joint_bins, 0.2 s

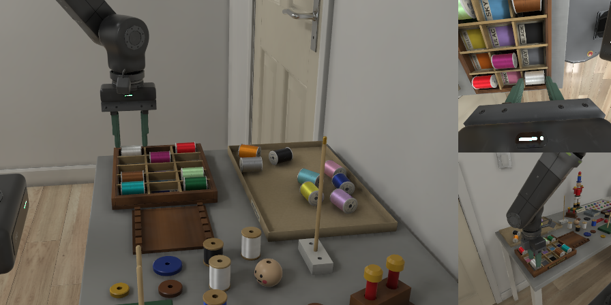R joints -31 27 113 0 40 123, 392 121 53, 0 0 -100, -100 4 0, 45. Torso joints 349. Base. Camera 357 -985 471, 20 90 -38, 98 -22 1

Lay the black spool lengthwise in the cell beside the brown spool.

135 127 117 128 140 116 105 128 128 128 128
